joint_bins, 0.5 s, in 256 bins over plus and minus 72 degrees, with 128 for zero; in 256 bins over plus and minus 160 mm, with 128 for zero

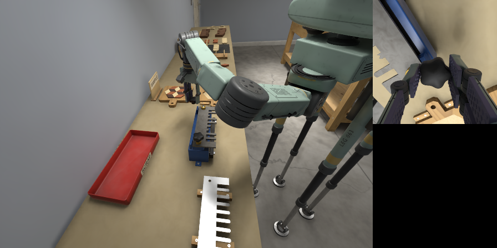R joints -18 109 74 112 66 97 -127, 538 -282 151, -1 0 -100, 49 -87 -1, 37. Torso joints 617. Base. Camera 776 344 565, -22 -73 -65, -93 36 -8

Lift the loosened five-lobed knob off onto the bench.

134 116 141 120 145 123 169 1 128 128 128 128
